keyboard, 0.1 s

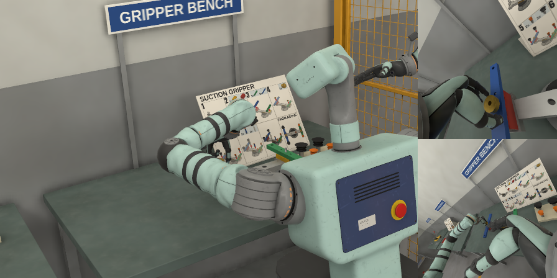R 421 433 1544, -76 12 -64, -58 34 74, 81, tips 13 -10 103, 18 89 104, 3 89 105. L -18 694 1620, 0 100 -2, 85 -1 -53, 30, tips 13 -10 104, 12 -69 105, 6 -36 62. Base. Camera 845, -3 36 93, 100 7 0

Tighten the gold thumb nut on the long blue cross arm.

L> d1 s1 q8
